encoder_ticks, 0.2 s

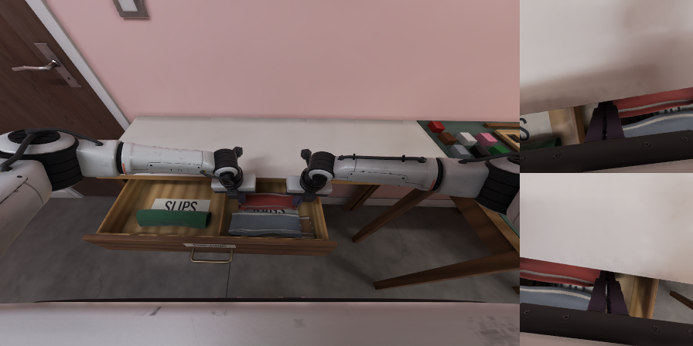R joints 71 36 -101 100 61 -66 73, 462 -138 695, 17 5 -98, -2 -100 -6, 4. L joints 77 23 -108 93 -113 62 -104, 471 69 696, 17 -7 -98, -4 -100 6, 3. Torso joints 314. Base. Head 0 52. Camera 145 0 1276, 61 0 -79, 0 -100 0
2856,2459,905,3186,2747,1301,2878,4,2927,2314,818,3107,758,2751,868,3,314,0,0,2048,2048,2641

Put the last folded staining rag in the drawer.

2854,2459,904,3185,2746,1302,2878,30,2927,2316,817,3108,757,2750,868,30,314,0,0,2048,2048,2640
